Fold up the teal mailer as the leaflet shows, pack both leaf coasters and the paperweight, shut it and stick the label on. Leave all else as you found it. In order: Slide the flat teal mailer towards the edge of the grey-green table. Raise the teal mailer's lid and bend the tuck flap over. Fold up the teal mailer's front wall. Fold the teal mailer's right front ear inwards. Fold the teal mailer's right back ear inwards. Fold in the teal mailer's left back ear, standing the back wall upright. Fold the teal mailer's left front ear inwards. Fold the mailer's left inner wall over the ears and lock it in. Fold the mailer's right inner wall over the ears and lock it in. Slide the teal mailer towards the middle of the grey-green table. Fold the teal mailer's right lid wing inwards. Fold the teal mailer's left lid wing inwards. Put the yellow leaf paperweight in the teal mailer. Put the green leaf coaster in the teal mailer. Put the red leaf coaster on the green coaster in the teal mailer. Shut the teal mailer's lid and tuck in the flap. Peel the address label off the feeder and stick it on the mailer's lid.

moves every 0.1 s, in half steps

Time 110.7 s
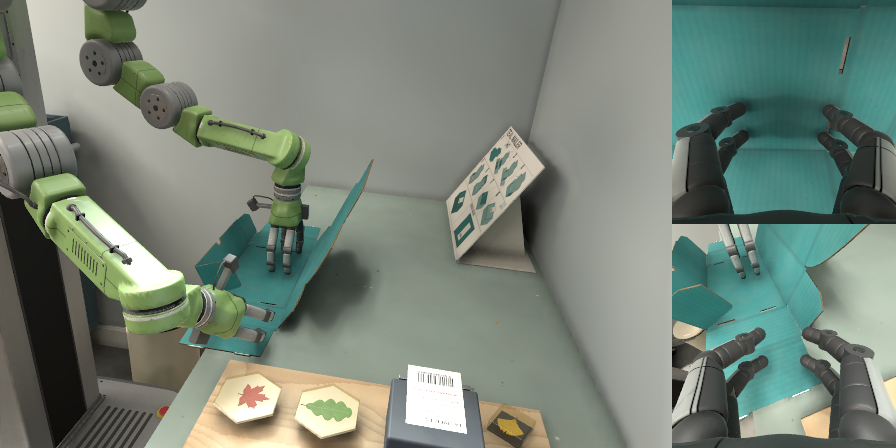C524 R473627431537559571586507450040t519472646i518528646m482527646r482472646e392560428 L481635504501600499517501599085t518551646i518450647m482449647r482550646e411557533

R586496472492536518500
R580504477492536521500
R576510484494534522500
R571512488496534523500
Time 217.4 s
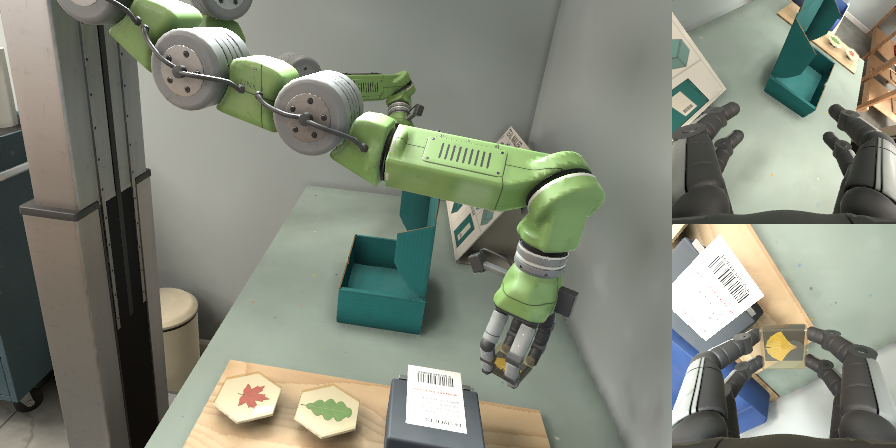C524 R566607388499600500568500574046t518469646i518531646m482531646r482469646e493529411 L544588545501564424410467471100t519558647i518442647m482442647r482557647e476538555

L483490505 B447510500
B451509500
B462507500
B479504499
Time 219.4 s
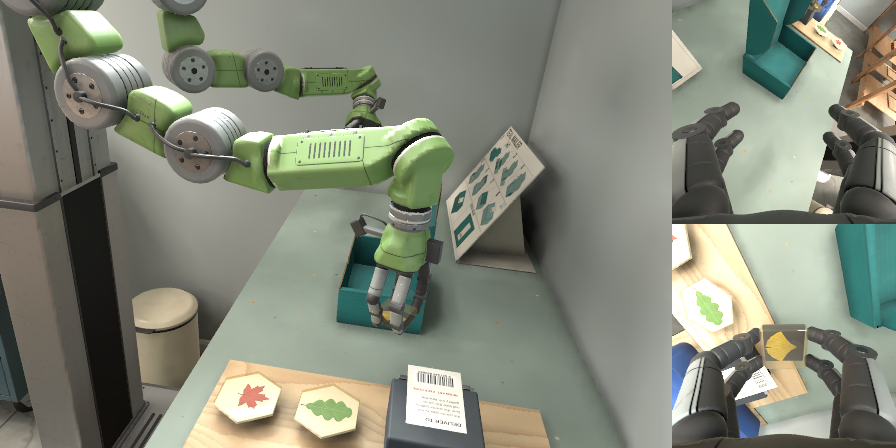C524 R531605411501600500551500586046t518469646i518531646m482531646r482469646e456549429 L524587552502564423410468471100t519558647i518442647m482442647r482557647e456538563

R432506585501468501500
R443508591500470503500
R457510600500472503500
R474512607501476501500
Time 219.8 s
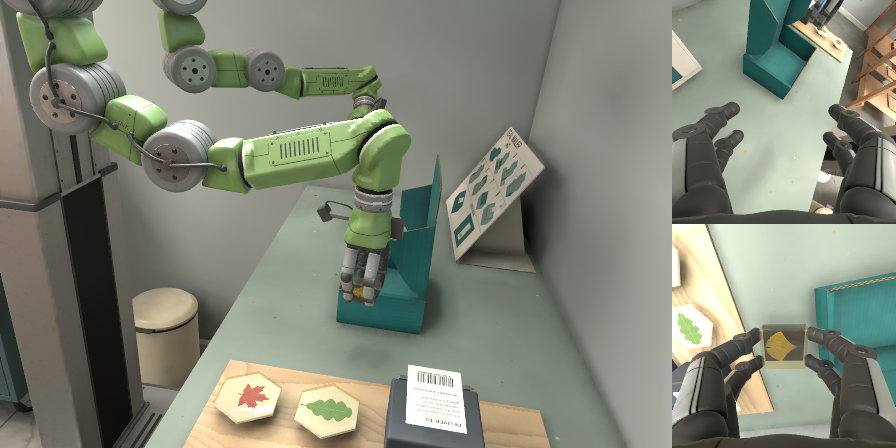C524 R519608433501600499530501596046t518469646i518531646m482531646r482469646e443557438 L525587552501564423410467471100t519558647i518442647m482442647r482557647e456538563

R489512609501480501500
R505510608501486501500
R515508607503492500500
R518508607501494499500
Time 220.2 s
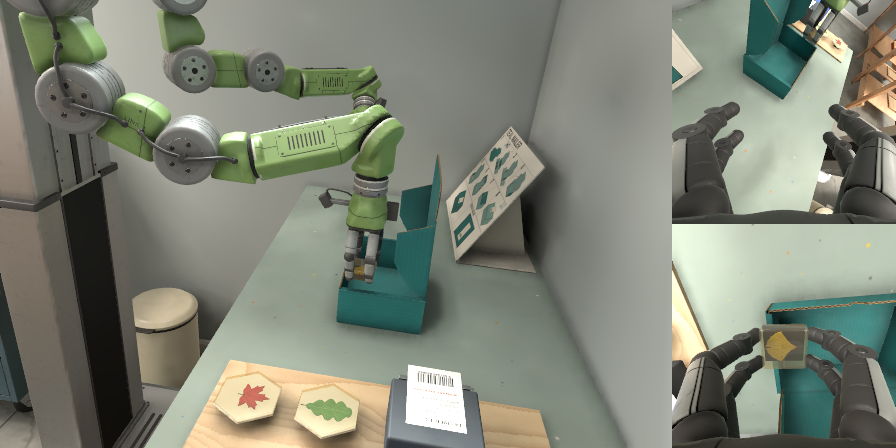C524 R521610455500600499521501598046t518469646i518531646m482531646r482469646e444557446 L525587552502564423410467471100t519558647i518442647m482442647r482557647e456538563

R518506607501494499500
R519504605501494499500
R519504605501494499500
R519504605
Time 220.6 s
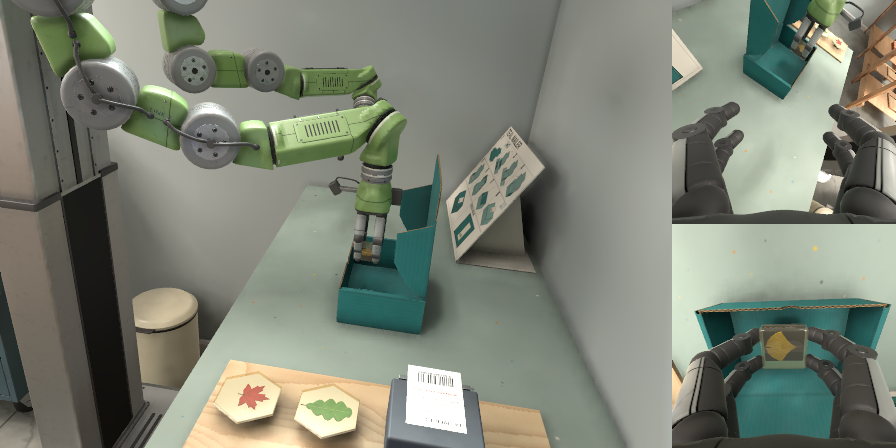C524 R526612478500600499517501599046t518469646i518531646m482531646r482469646e450553456 L525587552502564423410467471100t519558647i518442647m482442647r482557647e456538563

R517504597503496497500
R511500558
hold
hold
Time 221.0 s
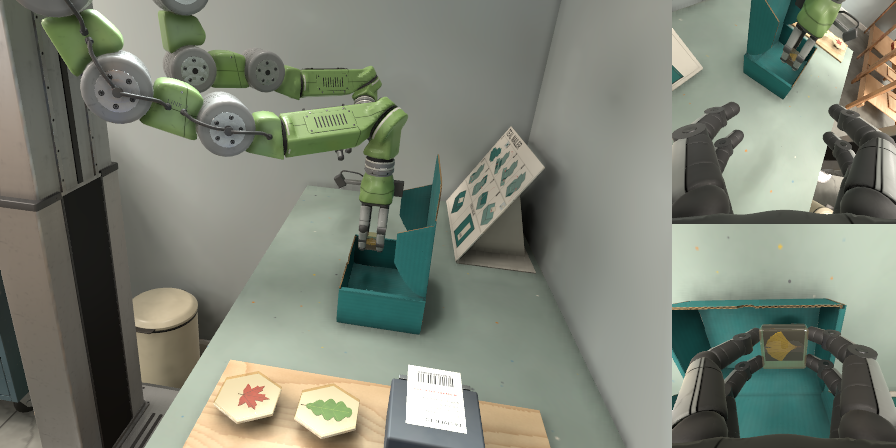C524 R528612489501600500515500599046t518469646i518531646m482531646r482469646e454549462 L525587552502564423410467471100t519558647i518442647m482442647r482557647e456538563

hold
R497498497
hold
R499522501
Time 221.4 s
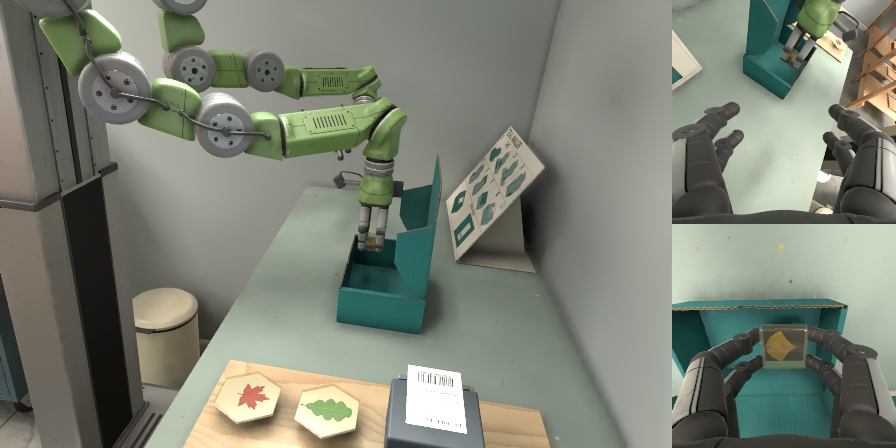C524 R528612488501600500515500599046t518469646i518531646m482531646r482469646e454549462 L525587552502564423410467471100t519558647i518442647m482442647r482557647e456538563

R498560507500500503500
R497582506
R499582501
R497566497
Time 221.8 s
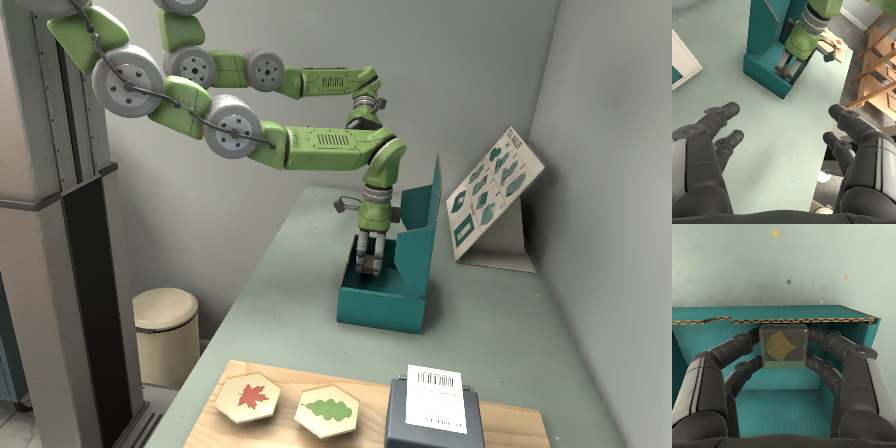C524 R528629490499600500515500599046t518469646i518531646m482531646r482469646e457550463 L525587552502564423410467471100t519558647i518442647m482442647r482557647e456538563

R496548496
R496528498
R496510498
hold
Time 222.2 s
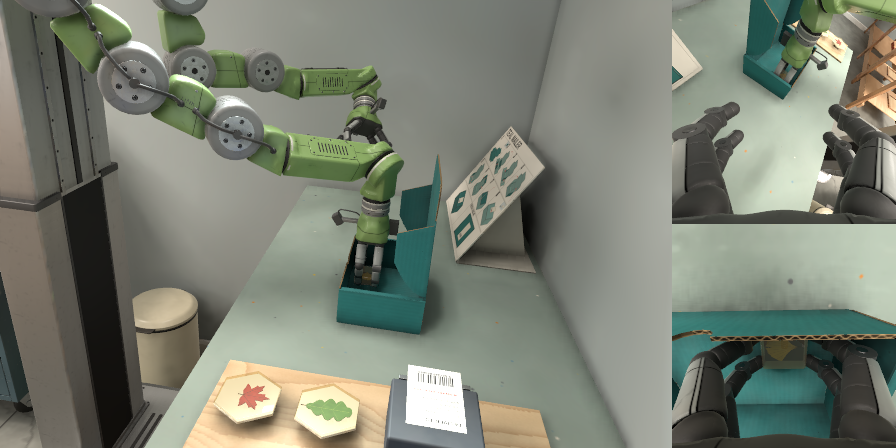C524 R528634490500600500515500599046t518469646i518531646m482531646r482469646e458551464 L525587552502564423410467471100t519558647i518442647m482442647r482557647e456538563

hold
hold
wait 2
R500498497
hold
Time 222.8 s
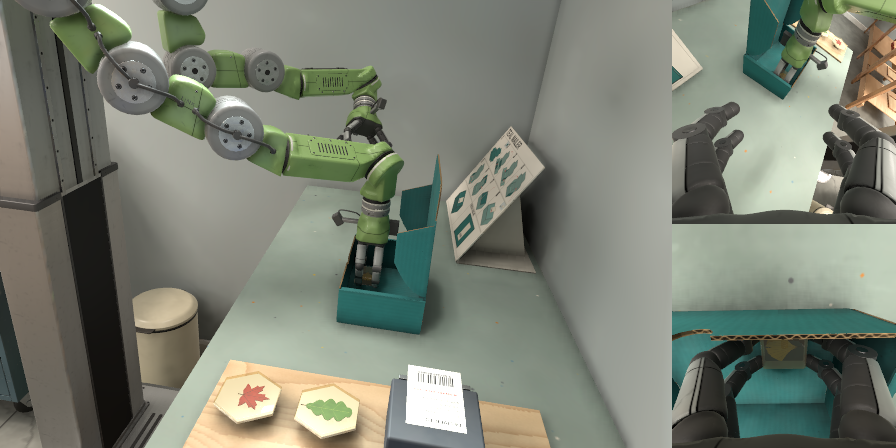C524 R528634490500600500515500599046t518469646i518531646m482531646r482469646e458551463 L525587552502564423410467471100t519558647i518442647m482442647r482557647e456538563

R497498497
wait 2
Rt500512497i500482496m500482495r500518496
Rt500504499i500495499m500495499r500505499
Rt500499500i500501500m500501500r500499500
Rt500499500i500501500m500501500r500499500
Rt500498500i500501500m500501500r500498500
Rt500498500i500502500m500502500r500498500
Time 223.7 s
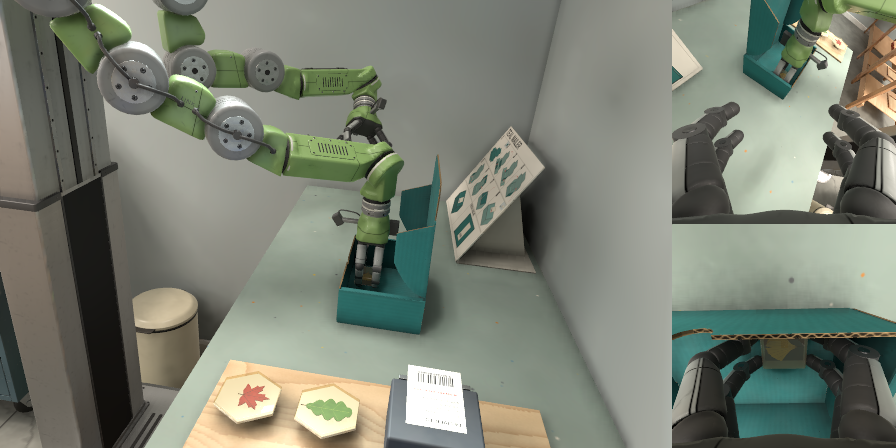C524 R528634489500600500515500599051t518467647i518534646m482533647r482466647e458551463 L525587552502564423410467471100t519558647i518442647m482442647r482557647e456538563

Rt500494500i500506500m500506500r500494500
Rt500494500i500506500m500506500
Rt500496500i500504500
hold
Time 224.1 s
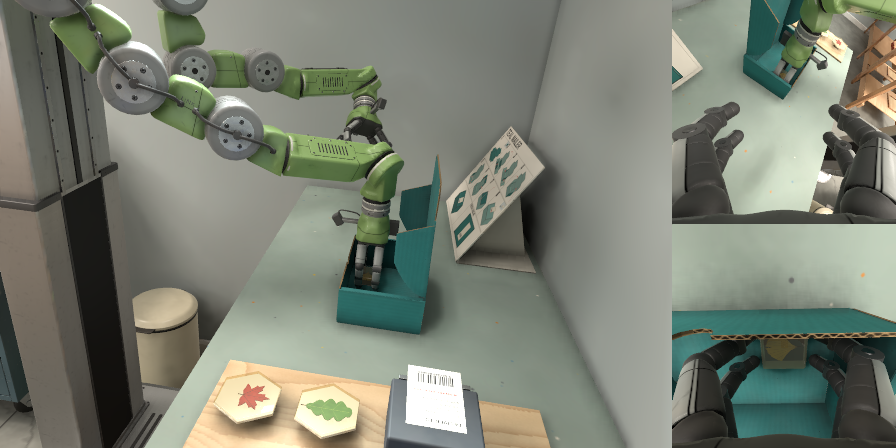C524 R528634489500600500515500599062t518461647i518539646m482539647r482461647e458551463 L525587552502564423410467471100t519558647i518442647m482442647r482557647e456538563

hold
hold
R497452494t500497500i500503500m500503500r500497500
R498408483t500491500i500509500m500509500r500491500
R496400455500500500500t500486500i500514500m500514500r500486500
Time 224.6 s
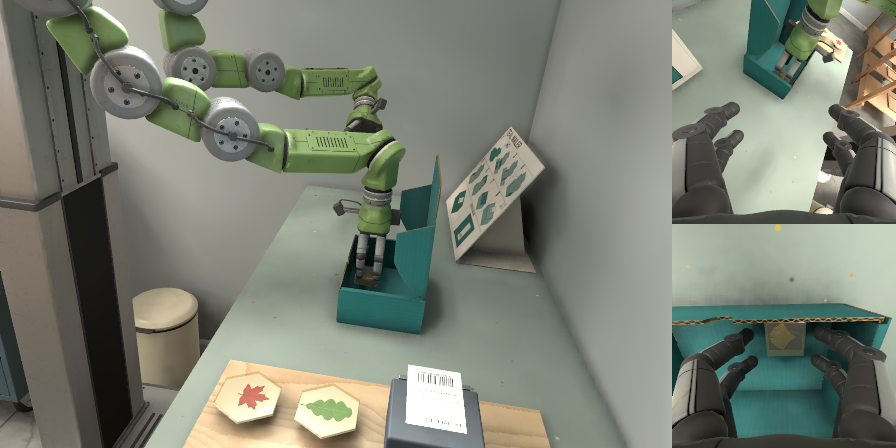C524 R528628489501600500516500599066t518459647i518541646m482541647r482459647e455551462 L525587552501564423410467471100t519558647i518442647m482442647r482557647e456538563

R491420423t500484500i500517500m500517500r500483500
R491438402t500488500i500513500m500513500r500487500e486508456
R488450393500504503500e485512454
R480468388500508503500e480514453
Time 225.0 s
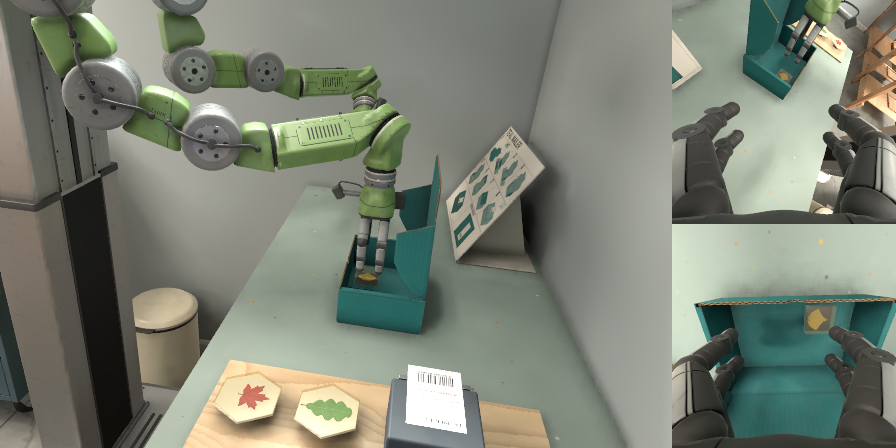C524 R526611470501600500517500599102t518441647i518559647m482559647r482441647e451553453 L525587552502564423410467471100t519558647i518442647m482442647r482557647e456538563

R470480386499512501500
R464488386499514501500
R463492387499516501500
R467498386499518501500
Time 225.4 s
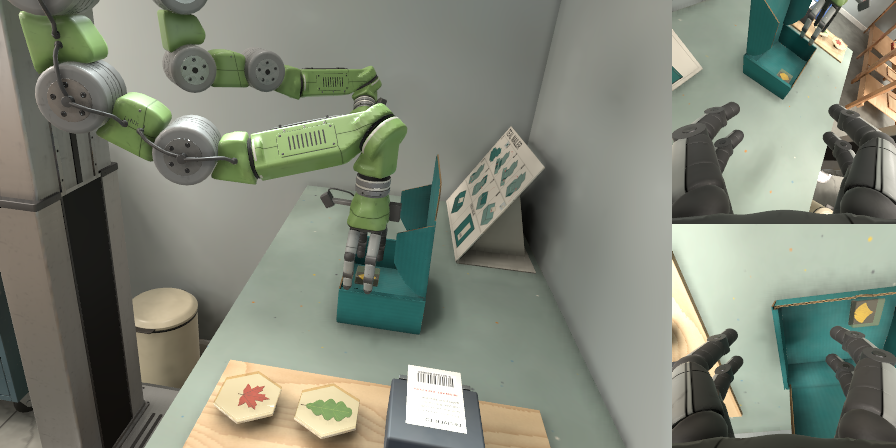C524 R520608447500600500526500597104t518440647i518560647m482560647r482440647e443557444 L525587552502564423410467471100t519558647i518442647m482442647r482557647e456538563

R470504386499518501500
R474510385499520501500
R477512385499522501500
R477514385500524500500
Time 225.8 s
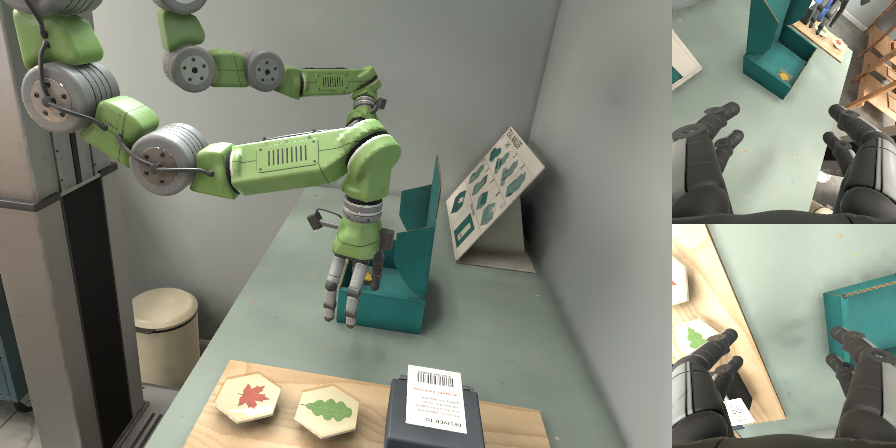C524 R515610423500600500540500592104t518440647i518560647m482560647r482440647e439558435 L525587552502564423410467471100t519558647i518442647m482442647r482557647e456538563

R477512385499524499500
R476512386497522500500
R476512386499522501500
R477512387500522500500
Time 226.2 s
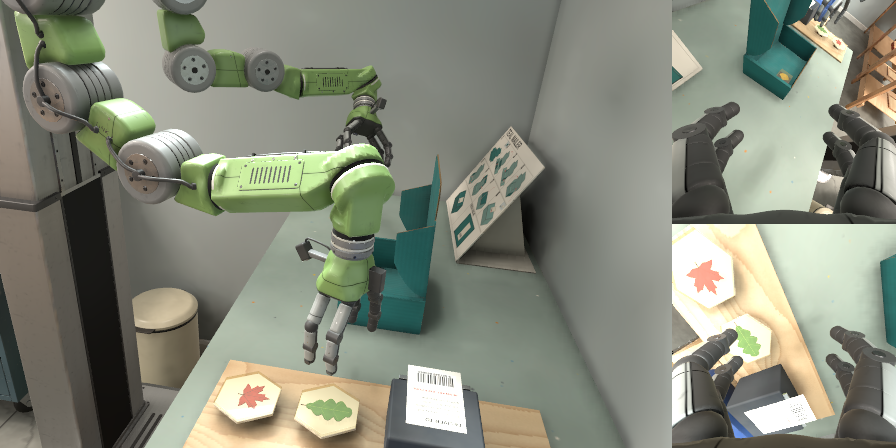C524 R511613402499600500553500585104t518440647i518560647m482560647r482440647e439558427 L525587552502564423410467471100t519558647i518442647m482442647r482557647e456538563

R480510393499522499500
R485506432
hold
R497498500
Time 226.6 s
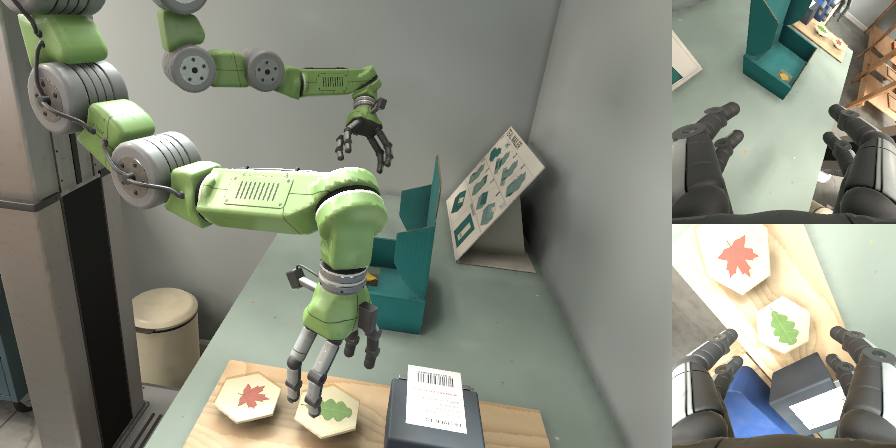C524 R508615384500600501563499578104t518440647i518560647m482560647r482440647e440557421 L525587552502564423410467471100t519558647i518442647m482442647r482557647e456538563

hold
hold
R499500501500502500500
R497520500
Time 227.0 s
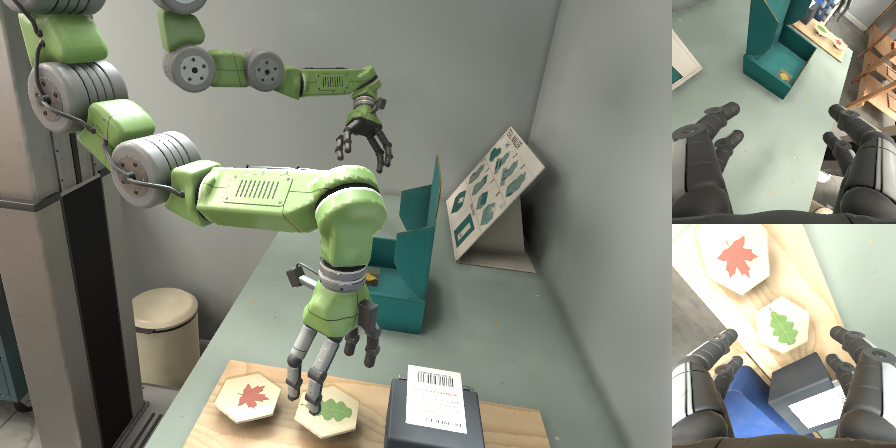C524 R508615385500600500563500578104t518440647i518560647m482560647r482440647e439557421 L525587552502564423410467471100t519558647i518442647m482442647r482557647e456538563

R496554501
R496572504
R497566503
R497544500
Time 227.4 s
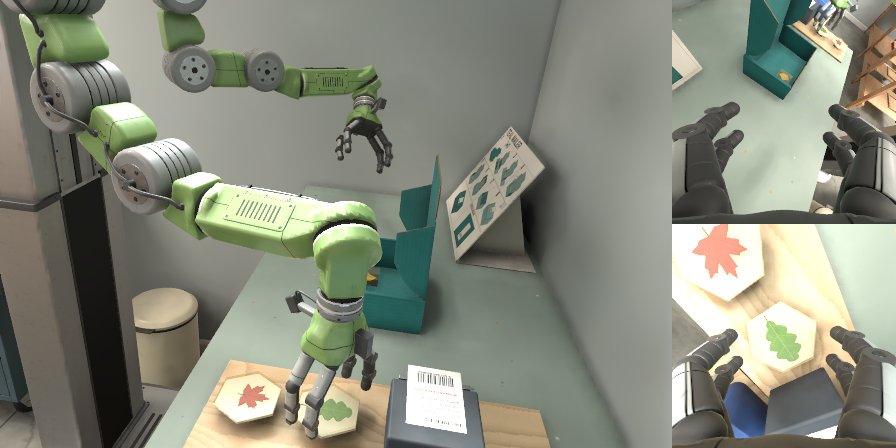C524 R507627385499600501563500578104t518440647i518560647m482560647r482440647e439560421 L525587552502564423410467471100t519558647i518442647m482442647r482557647e456538563

R497518500
R497504500499500499500
hold
hold
